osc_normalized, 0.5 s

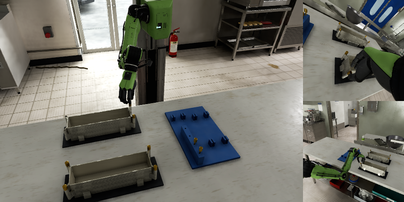R 634 -379 122, 2 -3 -100, 79 -61 3, 24, tips 15 27 125, 21 66 125, 4 67 125, -13 66 122. Base. Camera 1423 -574 712, -75 29 -60, 36 93 0

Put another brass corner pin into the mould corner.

[0.134, -0.134, 0.095, 0.041, 0.026, -0.047, 0.50, 0.000, 0.000, 0.000, 0.000, 0.000, 0.000, 0.000, 0.000, 0.000, 0.000, 0.000, 0.000, 0.000, 0.000, 0.000]
